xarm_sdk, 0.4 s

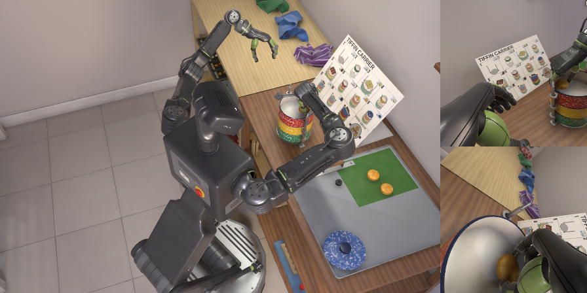R 569 20 964, 14 -17 -97, 73 68 -1, 27, tips 15 18 124, 15 74 125, 6 44 64, -10 42 57, -21 41 52. L 587 280 1069, -14 -44 -89, -77 62 -18, 60, tips 15 -9 125, 21 -85 125, 4 -84 125, -12 -85 122, -27 -87 109. Base. Camera -470 -662 2286, 38 47 -80, 74 -67 -4
right.set_servo_cartesian([569.1, 20.4, 964.5, -179.1, 12.8, 133.3])
right.set_gripper_position(236)
right.move_thumb(15.3, 17.7, 124.2)
right.move_index(15.2, 74.3, 125.1)
right.move_middle(6.3, 44.2, 64.4)
right.move_ring(-10.3, 41.7, 57.4)
right.move_little(-21.3, 41.2, 52.1)
left.set_servo_cartesian([587.1, 279.9, 1068.7, -168.3, -24.8, -133.8])
left.set_gripper_position(534)
left.move_thumb(15.1, -9.3, 124.5)
left.move_index(20.9, -84.8, 125.4)
left.move_middle(4.1, -84.4, 125.4)
left.move_ring(-12.4, -85.1, 121.6)
left.move_little(-27.2, -86.6, 109.4)
base.move(0.0, 0.0, 0.0)

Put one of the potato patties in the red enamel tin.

right.set_servo_cartesian([568.5, 20.3, 958.9, -179.2, 12.9, 133.3])
right.set_gripper_position(279)
right.move_thumb(15.2, 13.9, 124.4)
right.move_index(14.8, 77.9, 125.4)
right.move_middle(6.2, 44.2, 64.3)
right.move_ring(-10.6, 42.0, 57.2)
right.move_little(-20.8, 41.2, 52.0)
left.set_servo_cartesian([587.0, 279.6, 1068.8, -168.3, -24.8, -133.8])
left.move_thumb(14.8, -9.3, 124.5)
left.move_index(20.9, -85.2, 125.1)
left.move_middle(4.1, -84.6, 125.3)
left.move_ring(-12.5, -85.5, 121.6)
left.move_little(-27.2, -86.4, 109.5)
base.move(0.0, -0.2, 0.0)
